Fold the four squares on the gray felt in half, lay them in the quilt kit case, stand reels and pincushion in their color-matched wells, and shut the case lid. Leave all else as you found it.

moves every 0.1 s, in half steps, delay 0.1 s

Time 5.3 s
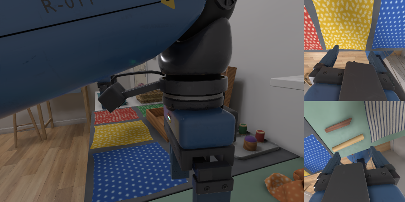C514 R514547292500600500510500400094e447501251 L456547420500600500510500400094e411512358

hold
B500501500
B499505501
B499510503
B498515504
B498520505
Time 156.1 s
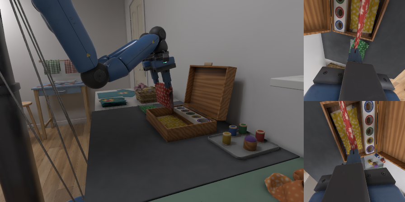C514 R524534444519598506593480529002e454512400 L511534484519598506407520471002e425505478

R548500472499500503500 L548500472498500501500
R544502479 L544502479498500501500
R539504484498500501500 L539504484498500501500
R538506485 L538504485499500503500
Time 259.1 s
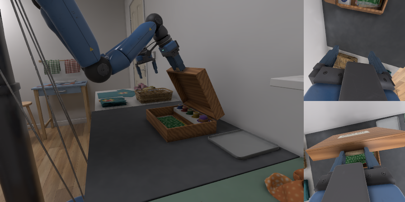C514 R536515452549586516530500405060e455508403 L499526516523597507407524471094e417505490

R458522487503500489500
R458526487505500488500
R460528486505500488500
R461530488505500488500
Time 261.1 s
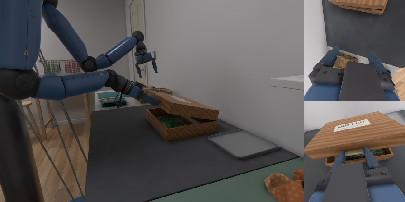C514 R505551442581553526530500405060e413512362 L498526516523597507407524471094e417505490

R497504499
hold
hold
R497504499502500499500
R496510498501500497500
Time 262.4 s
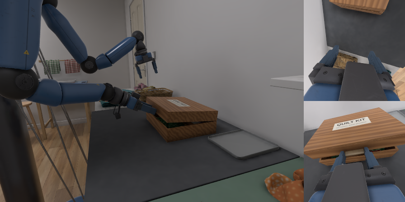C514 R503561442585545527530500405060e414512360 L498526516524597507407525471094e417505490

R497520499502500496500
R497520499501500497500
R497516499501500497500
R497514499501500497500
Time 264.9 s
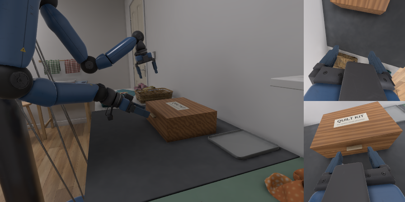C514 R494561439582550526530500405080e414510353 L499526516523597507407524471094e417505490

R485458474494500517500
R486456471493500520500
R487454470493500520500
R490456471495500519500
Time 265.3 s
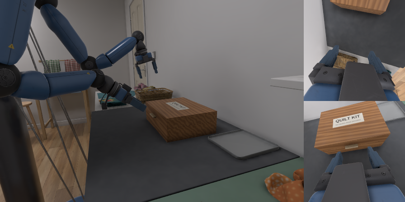C514 R491552433575562524530500405080e410508349 L499526516523597507407524471094e417505490

R491460473494500517500
R493468476494500513500
R494476482496500509500
R497488490
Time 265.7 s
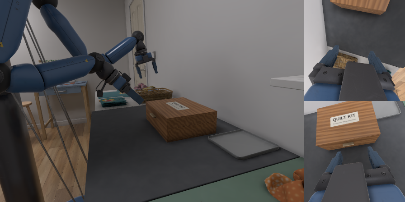C514 R488543427566572521531500405080e404506349 L498526516523597507407524471094e417505490

hold
hold
hold
hold
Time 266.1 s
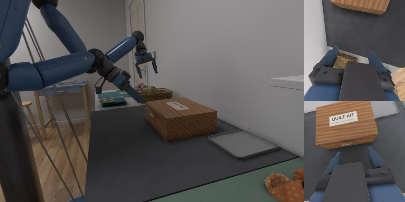C514 R488542426564574521531500405080e404506349 L498526516523597507407524471094e417505490

hold
R500498500
hold
hold
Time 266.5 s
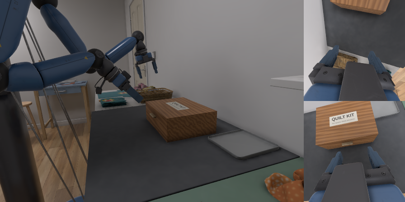C514 R488542426564574521531500405080e404506349 L499526516523597507407524471094e417505490

hold
hold
hold
hold
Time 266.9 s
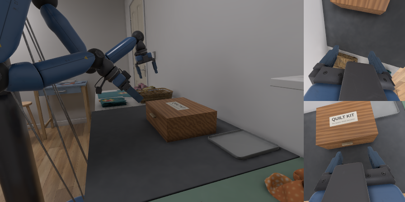C514 R488541426564574521531500405080e404506349 L499526516523597507407524471094e417505490

done
